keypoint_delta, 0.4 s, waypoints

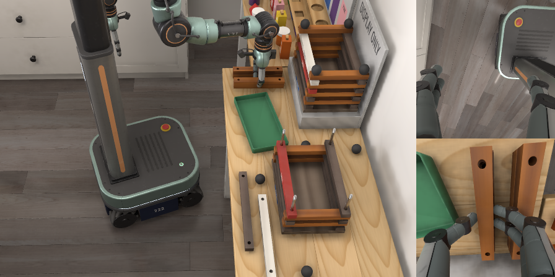R 190 1208 1276, 0 100 0, -1 0 100, 23, tips 0 -20 146, 12 19 147, -12 19 147. L -393 1367 1673, 0 100 0, 35 0 -94, 126, tips 0 75 145, 12 -74 147, -12 -74 147. Base. Camera 2044, 1 77 64, 100 -1 0

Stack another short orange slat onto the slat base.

R500500500500500519500500481t500523490i500483494m500482493 L500500500 B500500500
